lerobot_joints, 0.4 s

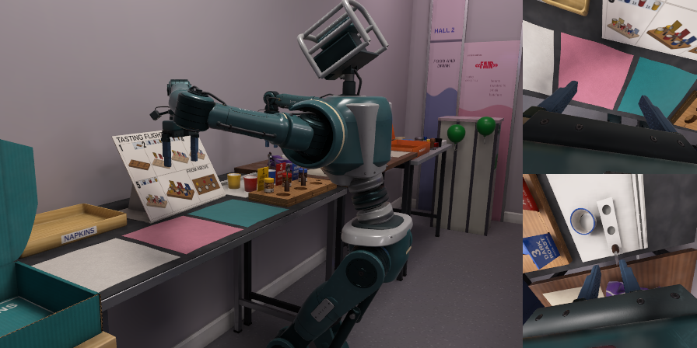R joints 101 51 -96 52 -85 96 -85, 556 -467 1004, 0 1 -100, 100 -6 0, 34. L joints 111 55 -96 101 -76 98 -133, 452 268 1044, 0 0 -100, 0 -100 0, 110. Torso joints 364. Base. Camera -446 1303 1263, 50 -84 -19, -86 -51 0
{"right_j1.pos": 101.2, "right_j2.pos": 50.6, "right_j3.pos": -96.3, "right_j4.pos": 52.1, "right_j5.pos": -85.4, "right_j6.pos": 96.5, "right_j7.pos": -85.2, "right_grip.pos": 31, "left_j1.pos": 110.6, "left_j2.pos": 54.6, "left_j3.pos": -96.4, "left_j4.pos": 101.0, "left_j5.pos": -76.3, "left_j6.pos": 97.9, "left_j7.pos": -133.4, "left_grip.pos": 100, "t1.pos": 363.8, "forward.pos": 0.0, "left.pos": 0.0, "turn_left.pos": 0.0}

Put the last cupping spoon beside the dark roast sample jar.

{"right_j1.pos": 95.6, "right_j2.pos": 48.2, "right_j3.pos": -96.4, "right_j4.pos": 46.5, "right_j5.pos": -85.6, "right_j6.pos": 91.0, "right_j7.pos": -88.4, "right_grip.pos": 31, "left_j1.pos": 110.6, "left_j2.pos": 54.6, "left_j3.pos": -96.4, "left_j4.pos": 101.0, "left_j5.pos": -76.3, "left_j6.pos": 97.9, "left_j7.pos": -133.4, "left_grip.pos": 100, "t1.pos": 363.8, "forward.pos": -0.2, "left.pos": 0.1, "turn_left.pos": 0.0}
